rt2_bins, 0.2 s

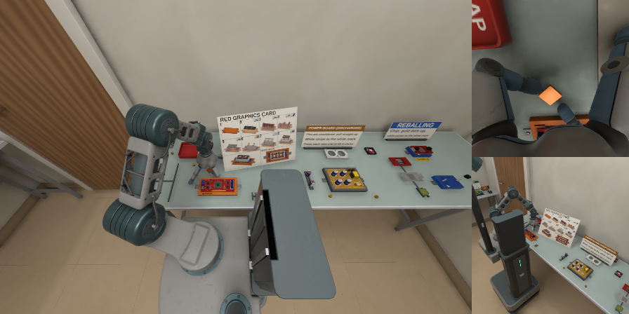R 87 -402 -7, 0 -1 -100, -67 74 0, 42, tips 0 -31 128, 127 0 135, 0 30 128, -126 0 136. Base. Head -90 52. Camera -60 89 747, 0 -62 -79, -100 0 0

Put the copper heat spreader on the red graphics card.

0 128 128 123 128 128 128 188 128 128 128 127 128 129 128 128 128 127 128 127 128 128 128 128 128
